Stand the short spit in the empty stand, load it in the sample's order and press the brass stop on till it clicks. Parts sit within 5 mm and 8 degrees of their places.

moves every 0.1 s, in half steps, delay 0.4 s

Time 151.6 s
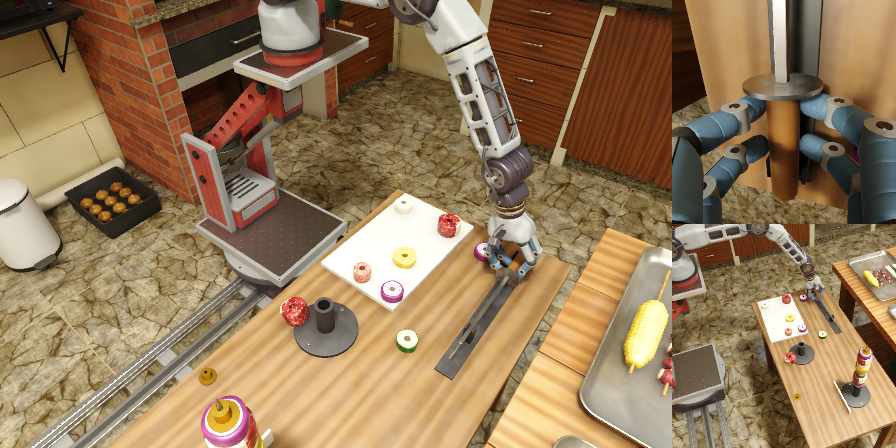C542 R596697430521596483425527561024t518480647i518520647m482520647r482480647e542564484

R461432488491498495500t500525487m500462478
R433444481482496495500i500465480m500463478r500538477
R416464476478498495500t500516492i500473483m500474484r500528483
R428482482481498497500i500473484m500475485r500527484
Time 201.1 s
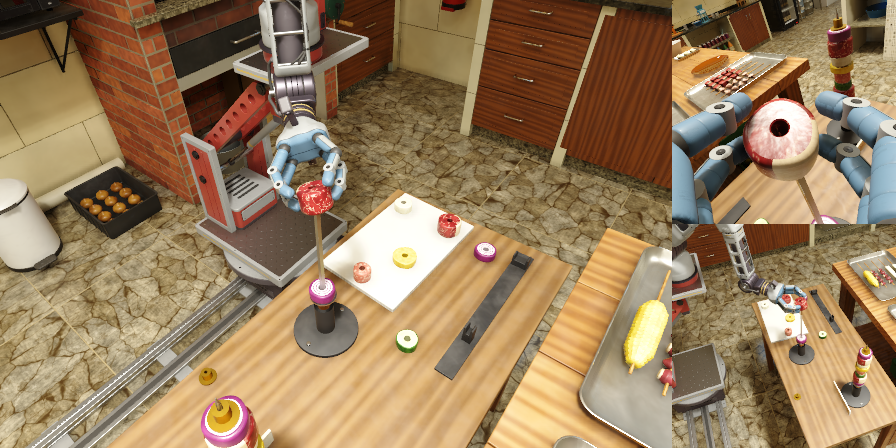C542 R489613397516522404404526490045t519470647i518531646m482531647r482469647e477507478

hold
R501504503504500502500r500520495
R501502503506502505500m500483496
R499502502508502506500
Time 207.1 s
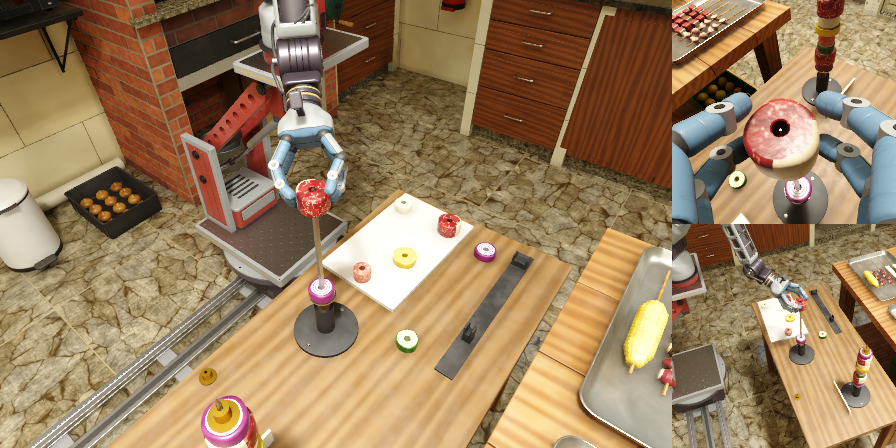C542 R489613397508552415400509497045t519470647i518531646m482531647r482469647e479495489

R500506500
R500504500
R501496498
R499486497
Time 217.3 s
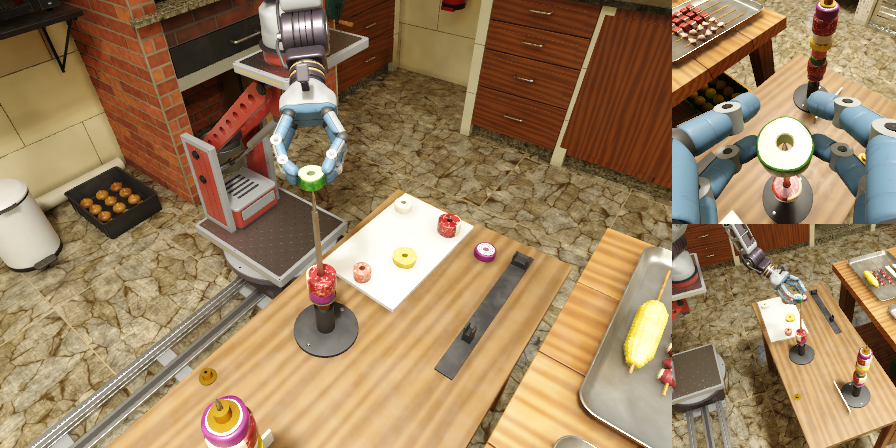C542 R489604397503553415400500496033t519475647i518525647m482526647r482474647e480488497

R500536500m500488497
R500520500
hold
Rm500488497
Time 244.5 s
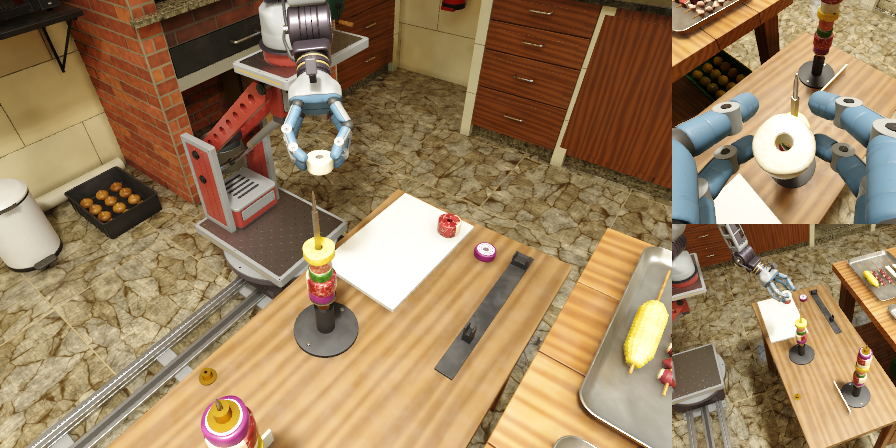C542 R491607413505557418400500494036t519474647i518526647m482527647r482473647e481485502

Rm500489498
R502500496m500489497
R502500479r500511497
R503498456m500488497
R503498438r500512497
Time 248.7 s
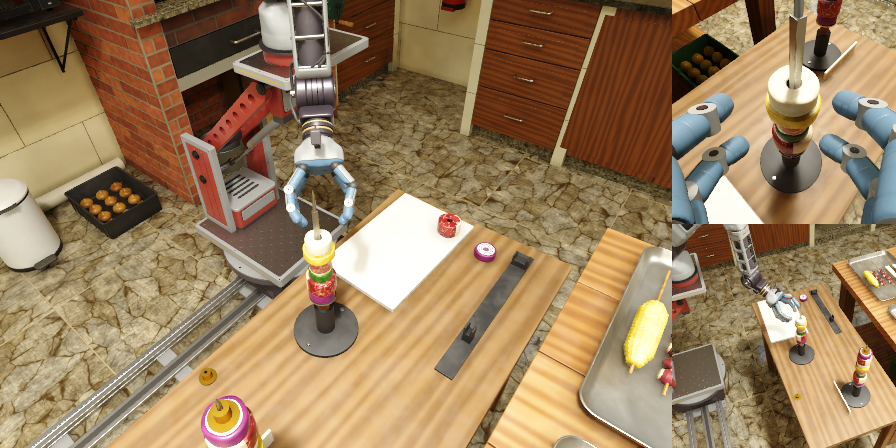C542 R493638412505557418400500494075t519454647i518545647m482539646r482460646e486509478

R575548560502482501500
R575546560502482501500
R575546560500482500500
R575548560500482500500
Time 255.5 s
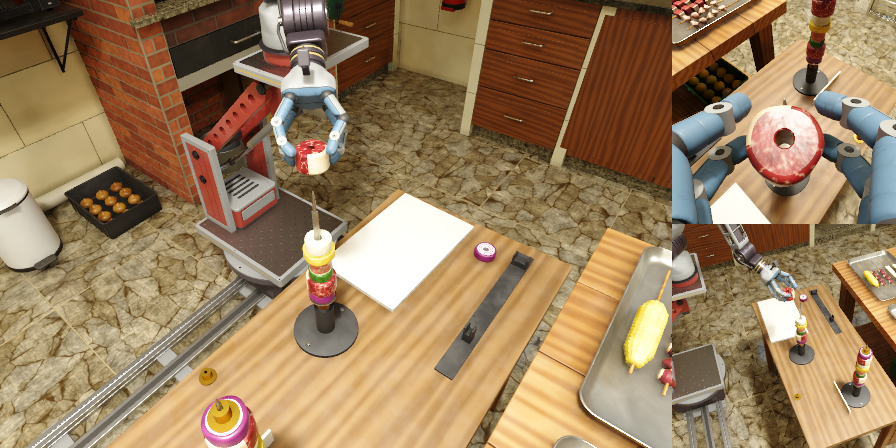C542 R489603409503557418400500496046t519469646i518531646m482532647r482468647e479483504

R502544488
R501548498
R500546500m500489498
R500540500
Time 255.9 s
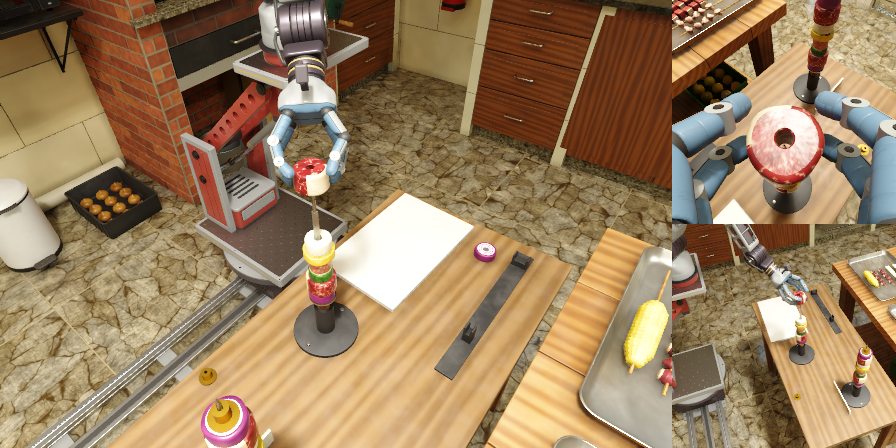C542 R489605396503559419400500496046t519469646i518531646m482532647r482468647e479487498

R500522500r500511498
hold
hold
R500500500r500512498
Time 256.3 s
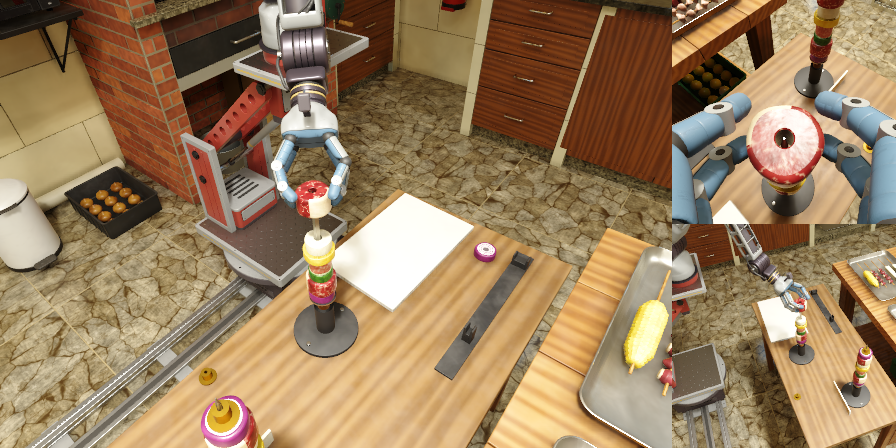C542 R490615395504560420400500496046t519469646i518531646m482532647r482468647e480493491

R500504500m500488498
R500520500
R500538500
R500550500r500512498
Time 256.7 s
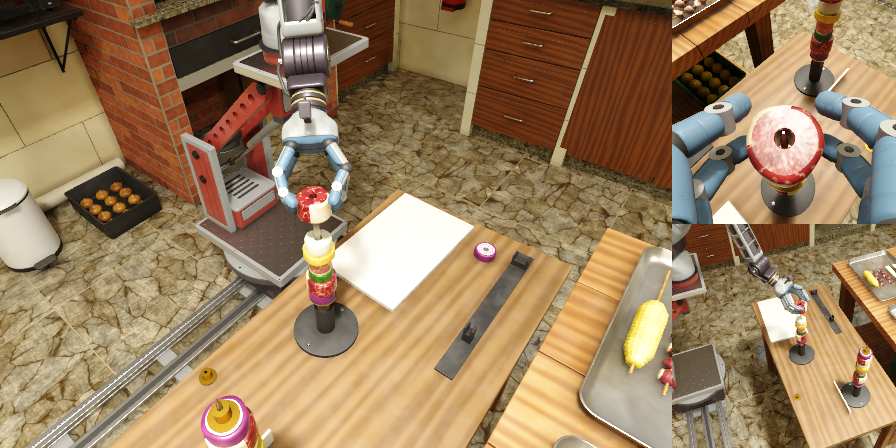C542 R490616395504560420400500496046t519469646i518531646m482532647r482468647e480495489

R500550500
R500542500
R500530500
R500514500
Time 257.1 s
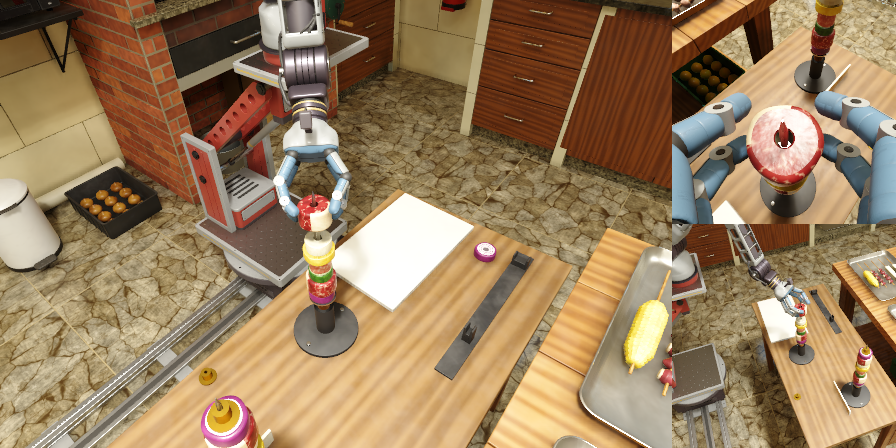C542 R490622395504560420400501496046t519469646i518531646m482532647r482468647e481498486

hold
hold
hold
Rt500498500i500503500m500490498r500510498
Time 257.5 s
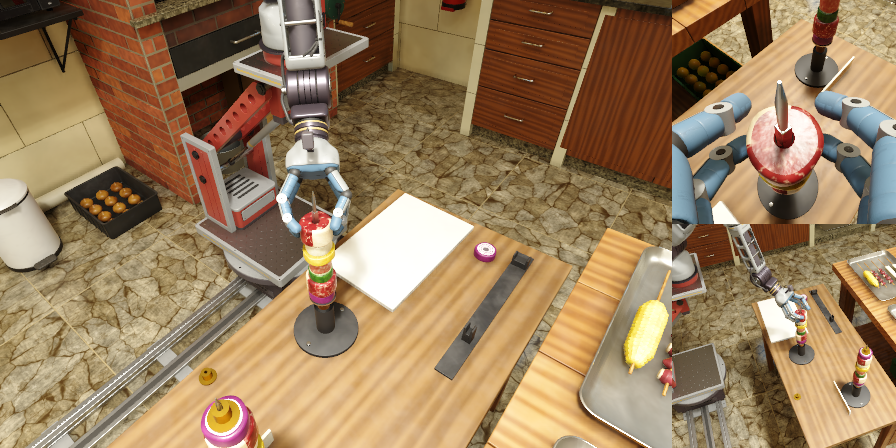C542 R490630395504560420400500496046t519469646i518531646m482532647r482468647e482504480

R501496503t500494500i500506500m500494498r500506498
R500494513t500491500i500509500m500499499r500501499
R499494529t500489500i500511500m500504499r500496499
R498496551t500491500i500510500m500508500r500493499
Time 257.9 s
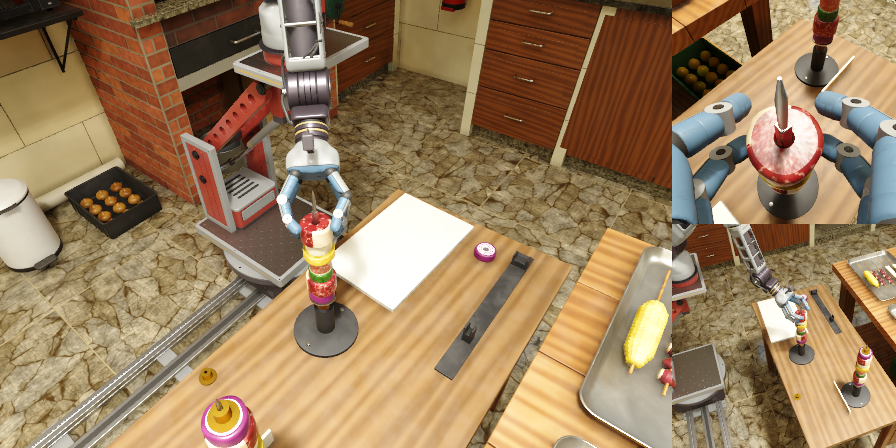C542 R490630395504560420400500496046t519469646i518531646m482532647r482468647e482505480

R502500569m500509500r500491500
R520510578500498500500m500509500r500491500
R542522579499494502500m500507500r500493500
R564536568499490502500r500496500
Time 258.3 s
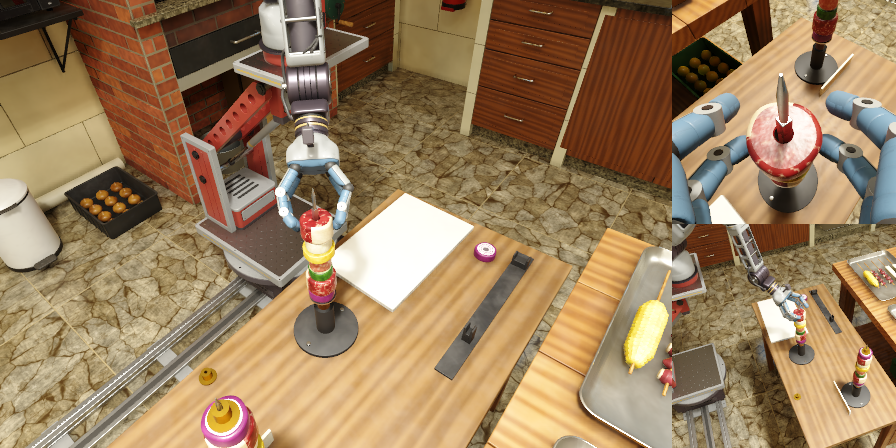C542 R490629399504559420400501496066t519459647i518540647m482534646r482466646e482503481

R578546554498488499500
R585552545498486499500
R585554540498484499500
R585558536500482500500
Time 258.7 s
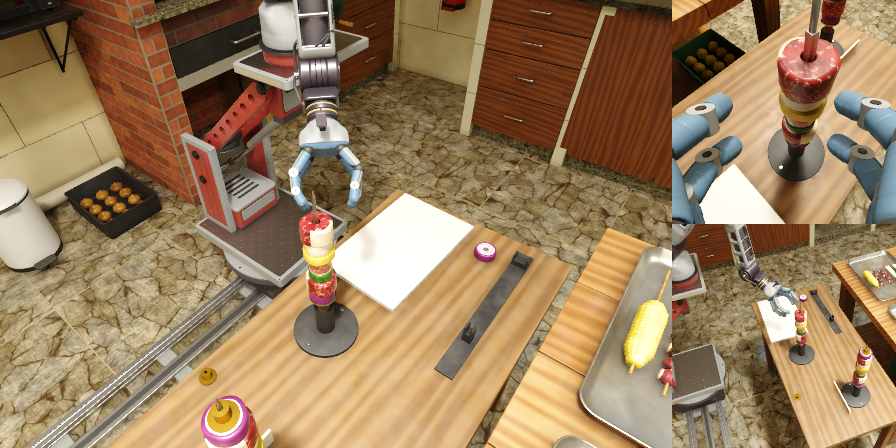C542 R496632416506559420400500493074t519455646i518545646m482544646r482457646e487501484

R587558532500482500500
R587558532498484499500
R587558532498484499500
R587558532498482499500
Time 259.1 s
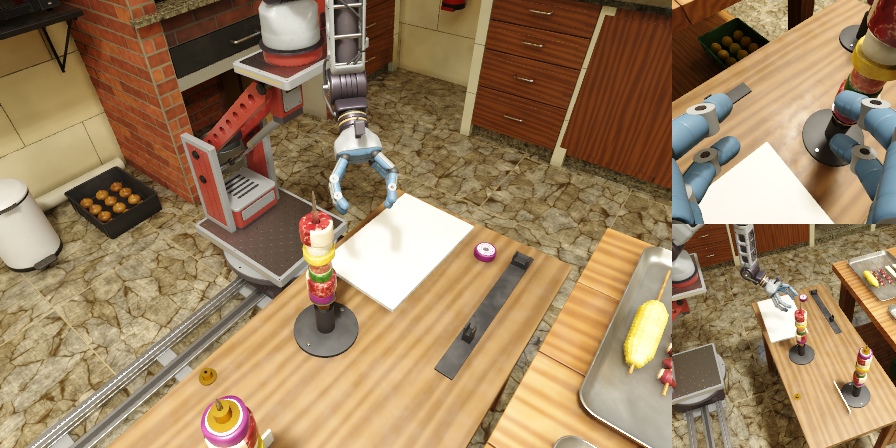C542 R515644425515558420402500482074t519455646i518545646m482545646r482456646e502511481

R585556531498482499500
R585558531500482500500
R587558532501482498500
R586558534499484497500
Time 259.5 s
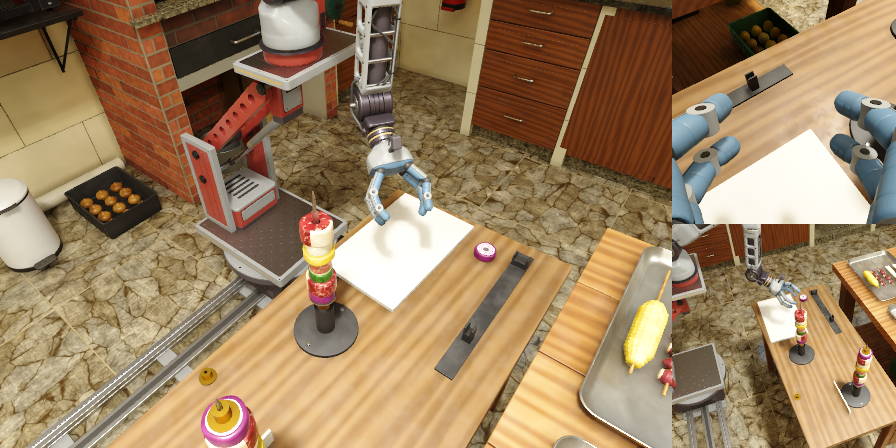C542 R534656432525557422405500470074t519455646i518545646m482545646r482456646e517524480

R586558534498484499500
R587558532498482499500
R585556531500482500500
R581554531500484500500
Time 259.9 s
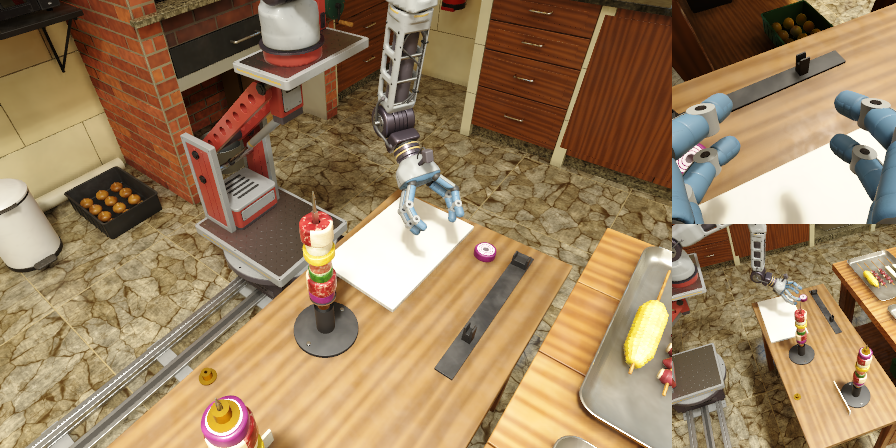C542 R553669439535557425409500458074t519455646i518545646m482545646r482456646e531537483

R575550528498486499500
R560540523498488499500
R542526515500490500500
R519514508
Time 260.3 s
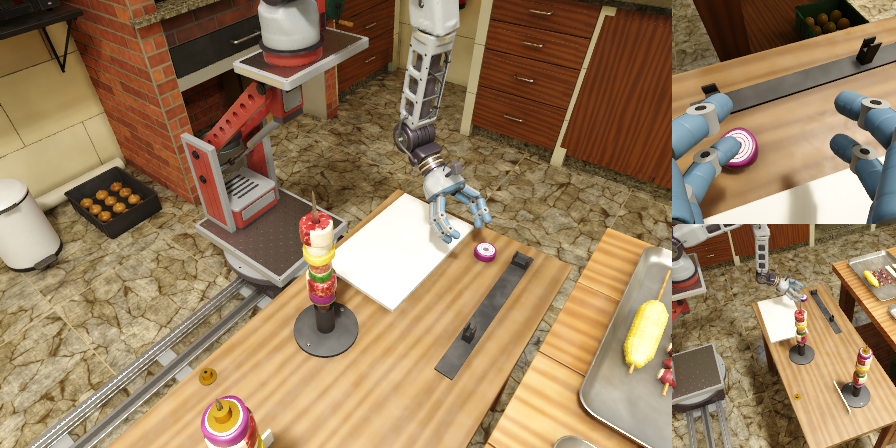C542 R572681445544556430415500447074t519455646i518545646m482545646r482456646e544550489

R505504503
hold
hold
R503514495t500502500i500498500m500498500r500502500
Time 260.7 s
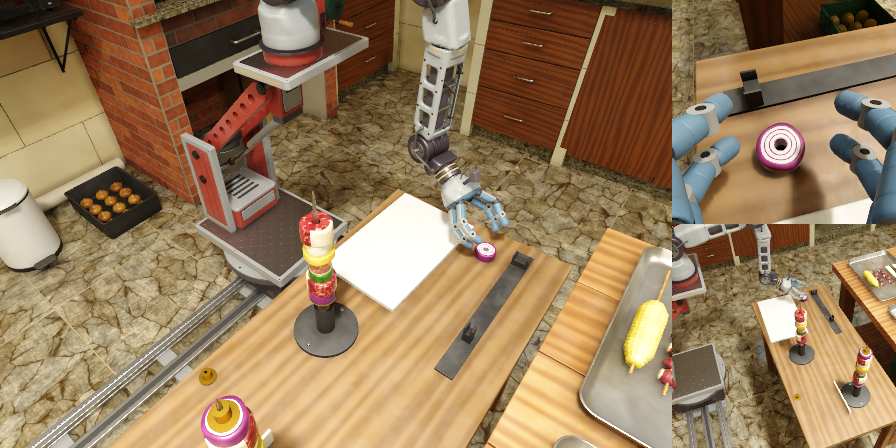C542 R584689450549555433420500440074t519455646i518545646m482545646r482456646e550559494

R506530492t500505500i500495500m500494500r500506500
R507542490t500509500i500491500m500491500r500509500
R509542491t500511500i500489500m500489500r500511500
R506538492t500511500i500488500m500488500r500512500
R505528494t500502500i500497500m500497500r500503500
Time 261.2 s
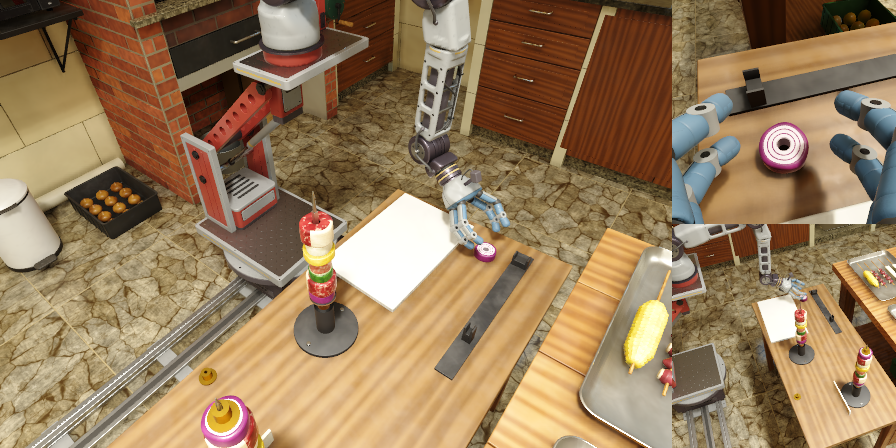C542 R585690449550555433420500440074t519455647i518545646m482545646r482456646e550561494

R503514495t500506499i500491499m500491499r500509499
R501506498t500509498i500487497m500487497r500513497
R500502500t500511498i500485497m500484497r500516497
Rt500509498i500487497m500483496r500517496
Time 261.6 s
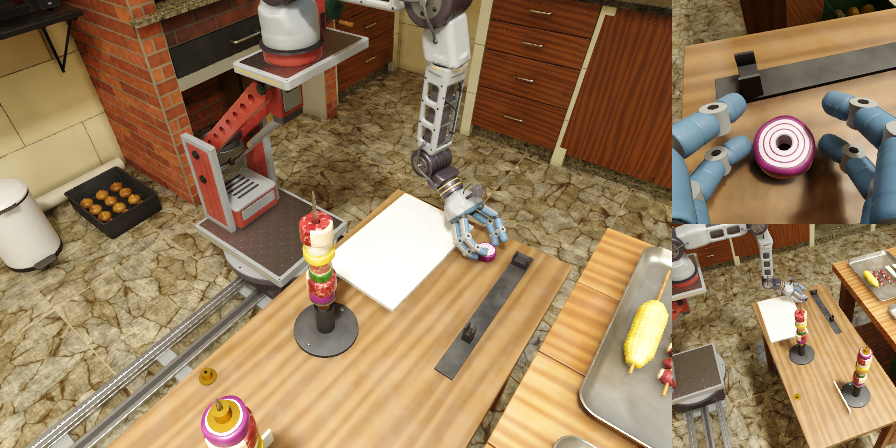C542 R586699447550555433420500440051t519467647i518534647m482534646r482467646e551570493

Rt500496502i500506502m500498501r500502501
Rr500502501
R500498500
R500480500r500503500
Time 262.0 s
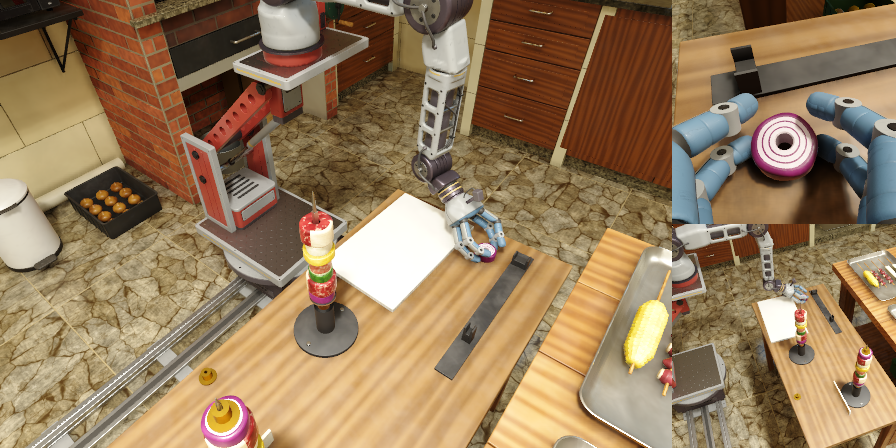C542 R587701447550555433420500440030t519476645i518522644m482530646r482470646e551572493

R498456499m500496500r500504500
R487430495500502500500r500505499
R473420491500506500500m500495499
R456420481500508500500r500506499
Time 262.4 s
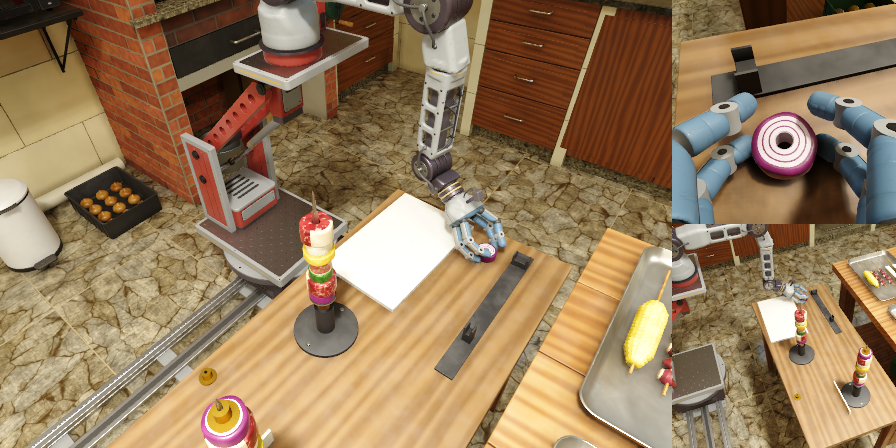C542 R587701447550555433420500440038t519473647i518526646m482530647r482469647e551571493

R439426475500512500500m500494499
R427430471500514500500m500494499r500506499
R425434472500514500500r500507499
R424434469500514500500m500493498r500507498
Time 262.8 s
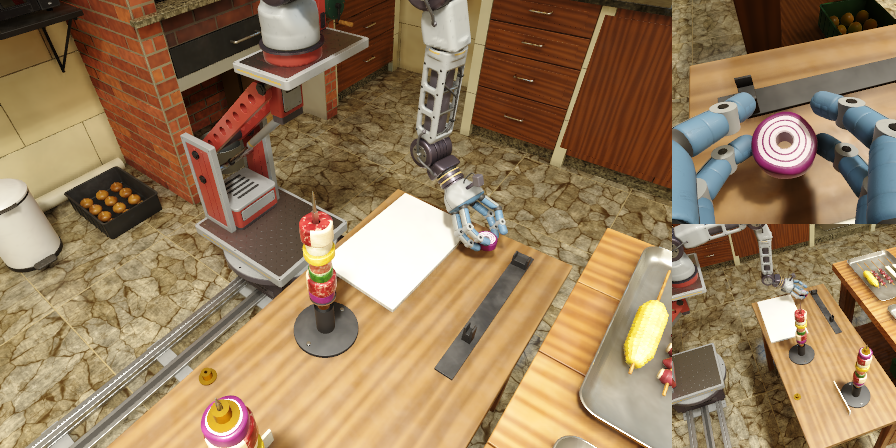C542 R584687446548555432419500442039t519472647i518527646m482530647r482470647e549558492

R425434470500514500500r500508498
R425434470500514500500
R425434470500514500500m500493499r500508498
R424434469500514500500m500492499
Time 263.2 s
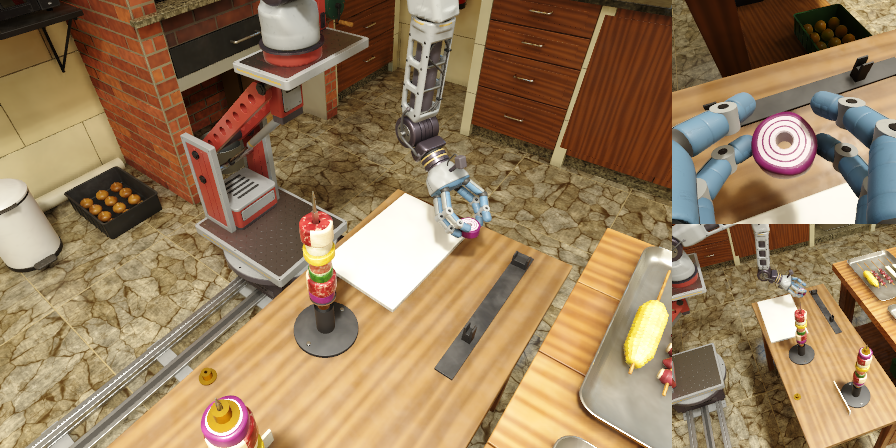C542 R569672440542555428414500450039t519472647i518527646m482530647r482470647e540542488

R423436471499514502500r500509498
R423436471499514502500m500491498
R425434470500514500500
R425434470500514500500
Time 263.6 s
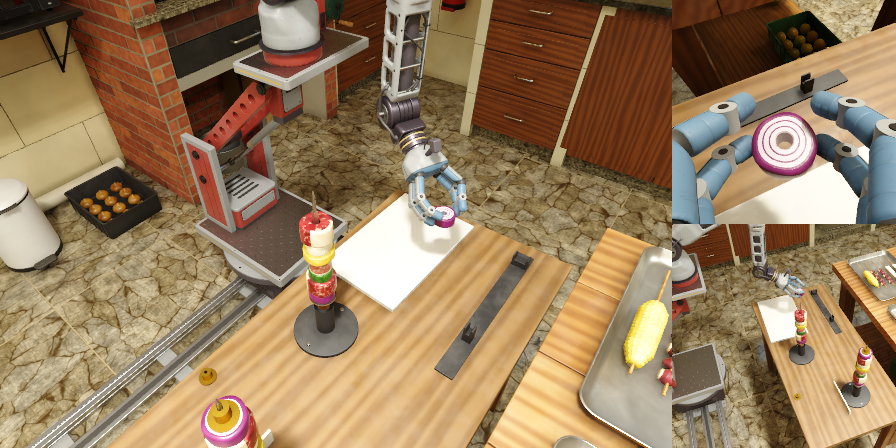C542 R552657434535556424409500459039t519472647i518527646m482530647r482470647e528528485

R425434470500514500500m500490498r500509498
R425434470500514500500r500510498
R425432470498514499500
R425434470500514500500m500490498
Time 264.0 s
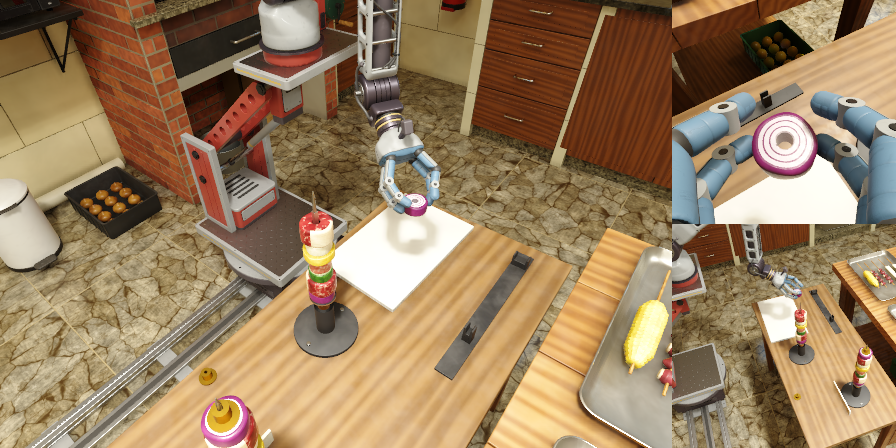C542 R535643428527556421405500468039t519472647i518527646m482530647r482471647e514514485

R424434469500514500500r500510497
R423434471499514502500m500489497r500511497
R425434472499514502500
R429436472500514500500
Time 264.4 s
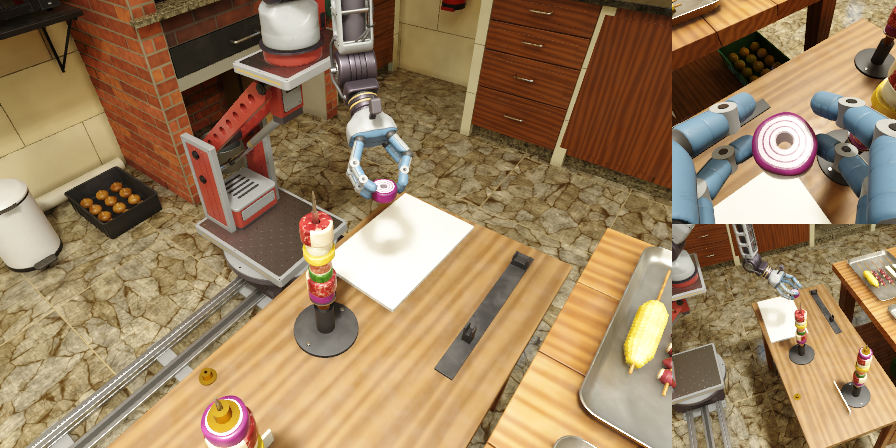C542 R518628421519555419402500478039t519472647i518527646m482530647r482471647e500501489

R435442473500514500500m500488498
R449454480500510500500
R465468486500506500500r500512498
R481484492500504500500r500512497
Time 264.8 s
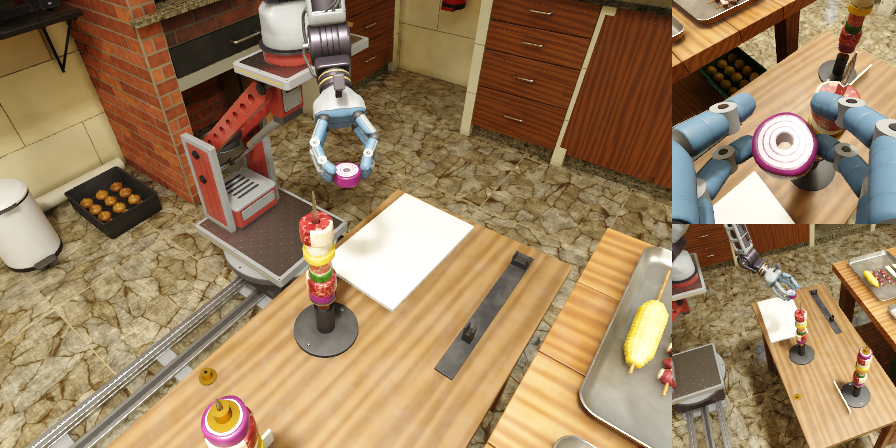C542 R501614415510555417401500488039t519472647i518527646m482529647r482471647e487490497

hold
Rm500488497r500513497
hold
Rm500487497
